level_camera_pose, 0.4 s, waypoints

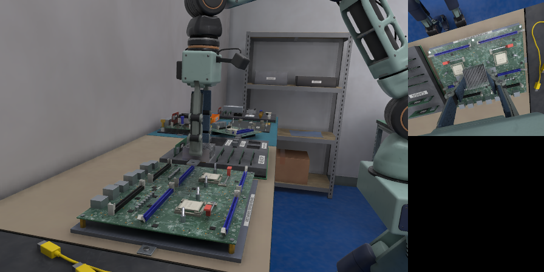R -3 145 621, 0 100 -1, -24 -1 -97, 56. Base. Camera 252, 1 21 98, 100 -3 0
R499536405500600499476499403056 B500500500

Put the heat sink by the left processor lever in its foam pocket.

R504536442500600500477500403047
